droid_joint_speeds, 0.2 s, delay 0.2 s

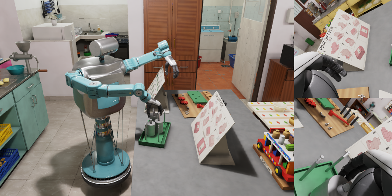R joints 100 4 -86 52 101 -59 -21, 616 57 125, -1 -1 -100, 41 91 -1, 48, tips 15 13 125, 23 75 126, 6 75 126. L joints 138 67 -97 109 89 -85 42, 491 330 309, 0 0 -100, -100 0 0, 69, tips 15 -5 125, 24 -89 126, 7 -89 126. Torso joints 265. Base. Camera 1625 -854 854, -70 59 -41, 65 76 -1

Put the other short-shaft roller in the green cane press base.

[-0.03, 0.02, 0.00, 0.02, -0.01, 0.02, -0.01, 0.66, 0.000, 0.000, 0.000, 0.000, 0.000, 0.000, 0.000, 0.000, 0.000, 0.00, 0.00, 0.00, 0.00, 0.00, 0.00, 0.00, 0.28, 0.000, 0.000, 0.000, 0.000, 0.000, 0.000, 0.000, 0.000, 0.000, 0.000, 0.000, 0.000, 0.00]
